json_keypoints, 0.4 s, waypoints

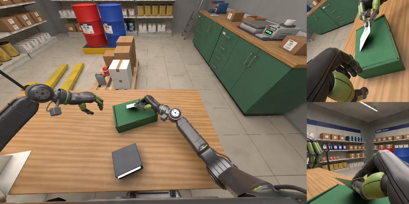R 502 89 945, 8 89 -44, 70 27 66, 0, tips 15 42 123, 17 50 125, 6 45 63, -10 43 56, -22 42 51. L 453 296 968, 6 -8 -100, -61 79 -10, 31, tips 15 -24 124, 21 -70 126, 4 -70 126, -13 -71 122, -27 -72 109. Base. Head -1 48. Camera 102 1 1418, 67 -1 -74, -2 -100 0
{"right": {"points": [492.5, -17.7, 998.5, 494.9, 86.8, 938.7, 509.0, 92.1, 951.9], "thumb": [14.9, 42.5, 123.4], "index": [16.9, 50.4, 125.1], "middle": [6.3, 44.7, 62.6], "ring": [-10.0, 43.3, 55.6], "little": [-21.8, 41.7, 51.0]}, "left": {"points": [446.2, 305.4, 1087.7, 437.3, 316.1, 965.8, 468.4, 275.6, 970.7], "thumb": [15.0, -23.7, 124.3], "index": [21.1, -69.9, 125.6], "middle": [4.0, -70.1, 125.7], "ring": [-12.5, -70.7, 121.7], "little": [-27.3, -72.4, 109.2]}, "base": [0.0, 0.0, 0.000], "head": [-0.017, 0.837]}

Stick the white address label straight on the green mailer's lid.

{"right": {"points": [479.3, -23.2, 974.2, 485.6, 83.1, 917.9, 498.6, 88.1, 932.3], "thumb": [26.7, 75.6, 104.3], "index": [24.9, 15.6, 102.9], "middle": [6.3, 44.8, 62.6], "ring": [-10.1, 43.6, 55.3], "little": [-21.2, 41.0, 51.0]}, "left": {"points": [446.4, 305.8, 1087.3, 437.5, 316.3, 965.4, 468.5, 276.1, 970.3], "thumb": [15.0, -23.7, 124.6], "index": [20.9, -69.4, 125.7], "ring": [-12.6, -70.7, 121.7], "little": [-27.2, -72.3, 109.2]}}
